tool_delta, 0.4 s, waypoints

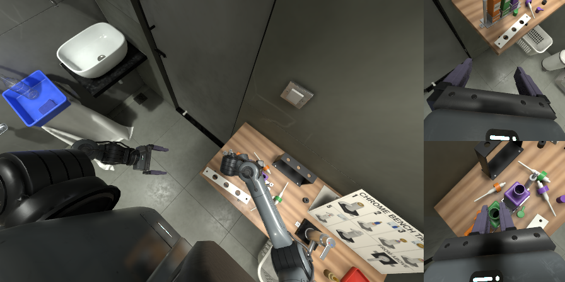R 195 769 133, 60 79 13, 21 0 -98, 24. L -217 713 144, 70 71 2, 0 3 -100, 94. Base. Camera 1816, 0 95 32, 100 0 0

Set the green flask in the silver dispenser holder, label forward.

R493500509500500500492 L500500500 B500500500
